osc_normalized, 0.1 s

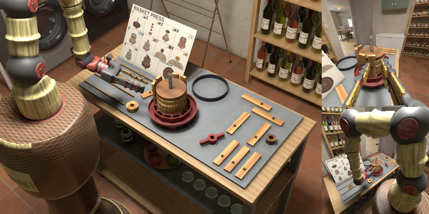R 406 -208 188, 16 -94 -30, -98 -17 3, 36. Base. Camera -622 -974 1315, 59 39 -71, 49 -87 -7

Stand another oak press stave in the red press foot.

[-0.134, -0.063, 0.040, 0.050, 0.055, -0.179, 0.41, 0.000, 0.000, 0.000]
